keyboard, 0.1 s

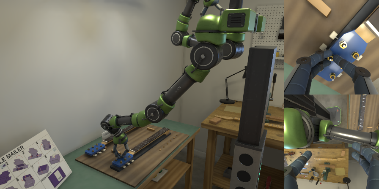R 435 -75 1463, 12 98 -13, -83 17 54, 90, tips 0 -54 146, 12 53 147, -12 53 147. L -129 747 1244, -1 100 1, 100 1 -1, 1, tips 0 11 145, 12 -7 146, -12 -8 146. Base. Camera 1672, 0 27 96, 100 -1 0

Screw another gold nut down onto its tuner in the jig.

L> a1 s1 e13 x1
